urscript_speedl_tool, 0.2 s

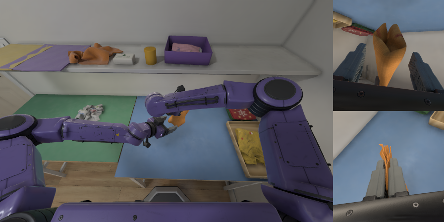R 85 427 390, 59 62 52, 66 0 -75, 8. L 16 494 329, 65 50 57, -66 0 75, 72. Base. Head 0 50. Camera 660, 0 77 64, 100 0 0

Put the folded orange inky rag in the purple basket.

speedl(in_tool([0.000, 0.000, 0.000, 0.00, 0.00, 0.00]), a=5) # right
rq_move(233) # right
speedl(in_tool([0.001, -0.005, 0.030, 0.00, 0.00, 0.00]), a=5) # left
rq_move(59) # left
set_base([0.000, 0.000, 0.00])
set_head([0.00, 0.00])
